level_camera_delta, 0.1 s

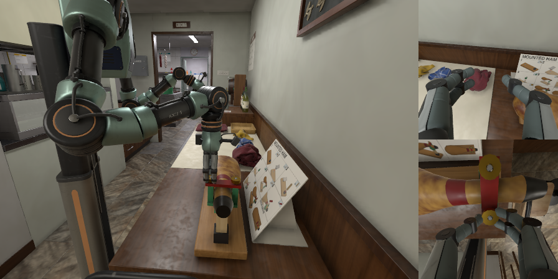R 8 287 546, 0 100 0, -6 0 -100, 18, tips 0 -17 145, 12 19 146, -12 18 146. L 38 97 1140, 85 51 8, 5 6 -100, 48, tips 0 33 145, 12 -32 147, -12 -32 147. Base. Camera 556, 0 30 95, 100 -1 0

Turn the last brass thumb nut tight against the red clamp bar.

R500500500500511500484t500528484i500476490m500477490 L500500500500500500501t500500500i500500499m500500500 B500500500
